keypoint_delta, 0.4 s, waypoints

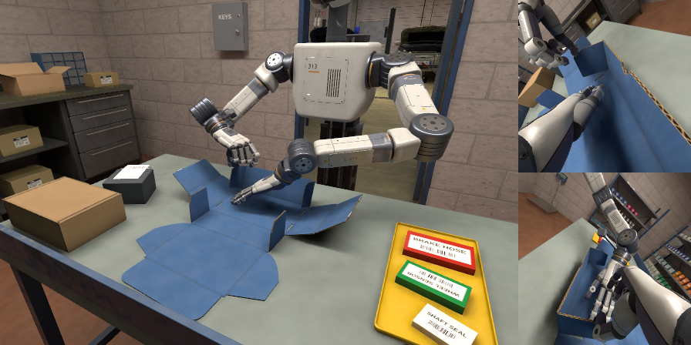R -48 354 849, 19 97 -16, 76 -25 -60, 29, tips 15 16 107, 16 77 107, 6 44 74, -10 40 66, -22 39 60. L 18 461 774, -1 100 -2, 89 0 -45, 30, tips 55 -104 74, 27 -144 97, 3 -154 101, -18 -145 97, -40 -123 85. Base. Camera 450, 0 40 92, 100 1 0

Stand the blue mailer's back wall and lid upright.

R465488469464496471460504479t501502499i500500500m500500499r500500500l501499500 L497515504506496501533502489i500500500m508528522r500499499l500499499 B500500500
